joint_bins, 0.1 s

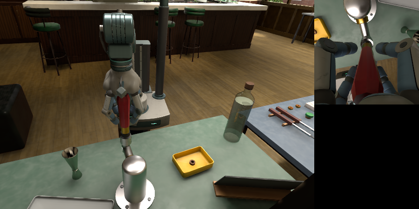R joints 17 -14 -8 85 0 103 134, 488 -60 1195, 0 0 -100, -73 -68 0, 55, tips 0 -37 157, 37 0 157, 0 37 157, -37 0 157. Torso joints 581. Base. Camera 987 -54 1556, -82 16 -55, 17 98 4

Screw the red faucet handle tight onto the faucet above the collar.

128 127 126 123 130 131 124 73 128 130 128 125 128 128 128 125 128 131 128 128 128 128 128 128
